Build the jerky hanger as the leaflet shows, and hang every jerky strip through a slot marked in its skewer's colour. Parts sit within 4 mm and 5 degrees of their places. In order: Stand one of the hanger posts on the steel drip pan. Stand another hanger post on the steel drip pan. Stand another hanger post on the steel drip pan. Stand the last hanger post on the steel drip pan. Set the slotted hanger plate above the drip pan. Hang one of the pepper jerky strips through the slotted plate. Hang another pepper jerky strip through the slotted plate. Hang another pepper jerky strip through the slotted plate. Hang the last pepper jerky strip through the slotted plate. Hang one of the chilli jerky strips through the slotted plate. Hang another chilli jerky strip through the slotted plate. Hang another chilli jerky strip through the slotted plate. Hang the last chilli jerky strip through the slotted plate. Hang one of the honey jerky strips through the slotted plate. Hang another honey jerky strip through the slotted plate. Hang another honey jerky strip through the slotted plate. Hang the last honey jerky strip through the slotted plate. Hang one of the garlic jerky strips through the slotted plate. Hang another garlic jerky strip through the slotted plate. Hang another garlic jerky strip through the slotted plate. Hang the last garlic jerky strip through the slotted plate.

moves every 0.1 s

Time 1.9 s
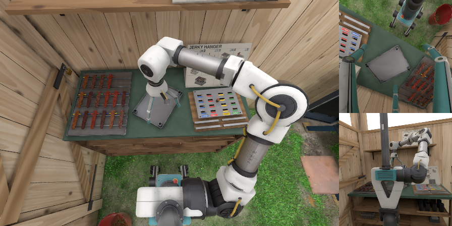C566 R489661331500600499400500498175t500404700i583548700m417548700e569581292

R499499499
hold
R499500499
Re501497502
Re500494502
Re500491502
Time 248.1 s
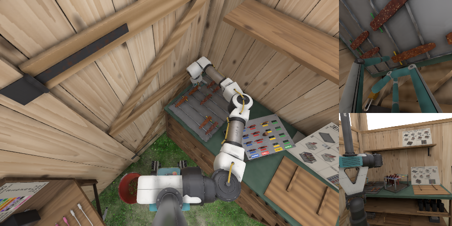C566 R560748424529592527407520530052t500474699i462478622m477514699e588662331

hold
hold
hold
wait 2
R499506498501499500500
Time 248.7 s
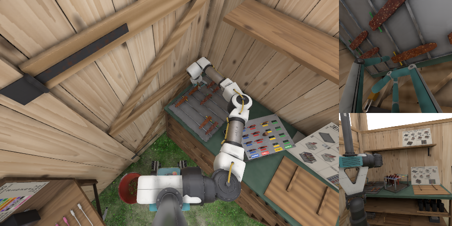C566 R560749424529592527407520530052t500474699i462478622m477514699e587662331

R498512498
R498517498
R498515499
R499510499
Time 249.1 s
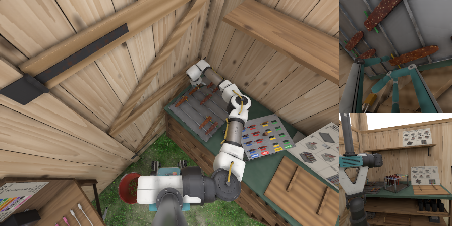C566 R559754424528592528407520530052t500474699i462478622m477514699e587664331

R499505499
hold
hold
hold
Rt500501501m501499501
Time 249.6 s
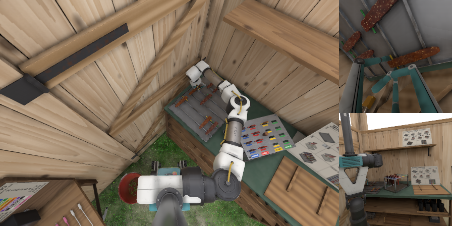C566 R559756424528592528407520530051t500474700i462478622m477513700e587665331

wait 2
Rt500502500m502499500
Rt500503500m502498500
Rm502498500
Rt500503500m502499500
Rt500503500m503499500
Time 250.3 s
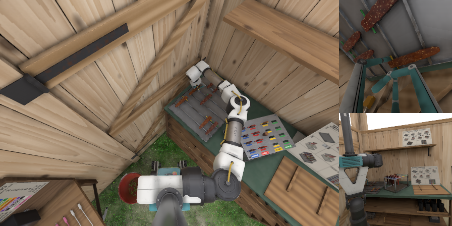C566 R559756424528592528407520530046t500478700i462478622m480512700e587665331

Rt500503499
Rt500504499m503498499
Rm503497499
hold
Rt500503499m502496499
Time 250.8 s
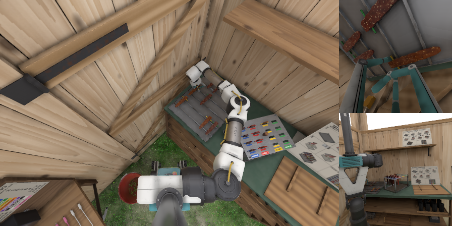C566 R559756424528592528407520530045t500480700i462478622m481512700e587665331

hold
R499497498500499500500
R498494498
R497487497
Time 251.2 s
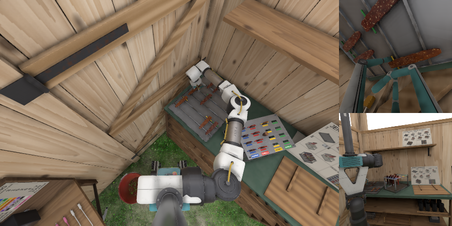C566 R559756424528592528406520529045t500480699i462478622m481511700e587665331

R495478495
R492467492500499500500
R488455488500498500500
R485447483500496499500e511472496
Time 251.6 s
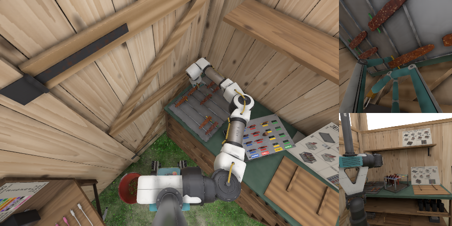C566 R557746422528592529406520528045t500480699i462478622m481511700e590661330

R483442479500495499500
R485441474500493498500
R489443469501492498500
R499447464501491497500
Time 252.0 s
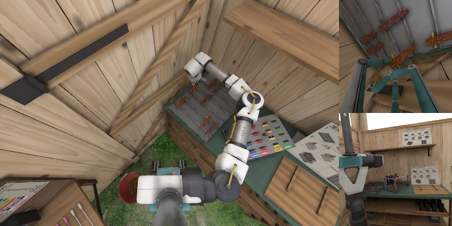C566 R553728414527591532405521521044t500481699i462478622m481511700e595650328

R509451459501490497500
R520456456501489497500
R530461455501488497500
R537466454501488497500
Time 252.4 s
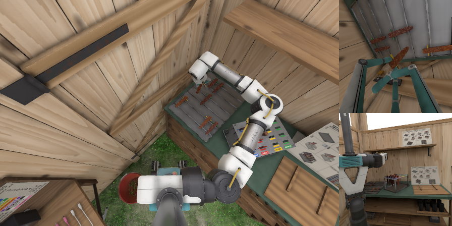C566 R558712401525589537403524509044t500481699i462478622m481510700e609643319

R542470454501488496500e550489451
R543471454501489496500
R543471454501489496500
R543471454501489497500
